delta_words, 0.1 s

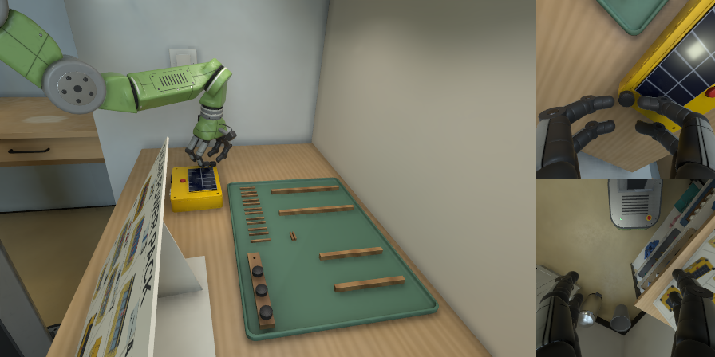R -449 179 55, 0 100 0, 68 0 73, 126, tips 18 -74 147, 18 74 147, -18 74 147, -18 -74 147. L -162 389 784, -12 99 9, -62 0 -78, 27, tips 18 22 130, 18 -22 130, -18 -21 130, -18 21 130. Base. Camera 1237, 2 49 87, 100 -5 0

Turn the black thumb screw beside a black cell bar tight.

R right 0 tipaway 0r500500500 L away 1 tipaway 0 close 2t500497500i500503500m500502500r500498500 B500500500
